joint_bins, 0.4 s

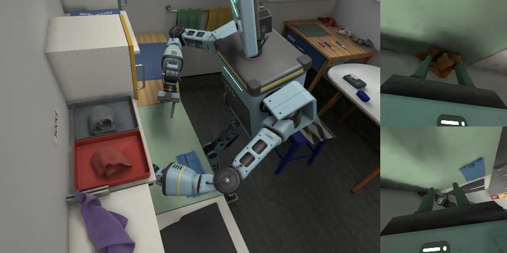R joints 86 63 -90 131 59 -36 9, 404 -128 140, 30 64 -71, -90 43 1, 45. L joints 78 25 -71 62 30 -42 47, 724 199 41, 71 -7 -70, 9 100 -1, 58. Torso joints 444. Base. Camera 657 667 1012, -30 -59 -75, -93 35 10

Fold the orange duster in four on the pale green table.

128 128 128 128 128 128 128 104 138 103 127 70 151 153 97 133 128 128 128 128
